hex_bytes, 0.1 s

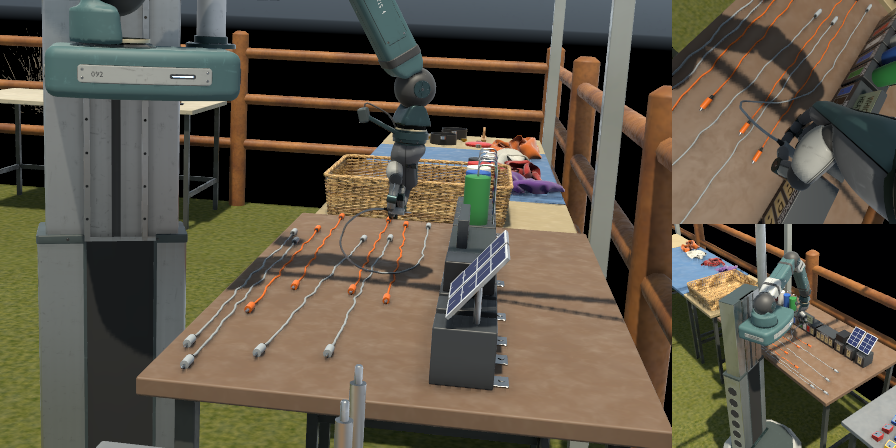R 117 350 1746, -18 79 -59, 18 62 77, 0, tips 17 37 104, 19 58 107, 6 45 63. Base. Camera 498, 1 21 98, 100 -4 0

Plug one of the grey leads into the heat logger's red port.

7C99468578097E37C2FFF800800800800800800800800800800800800
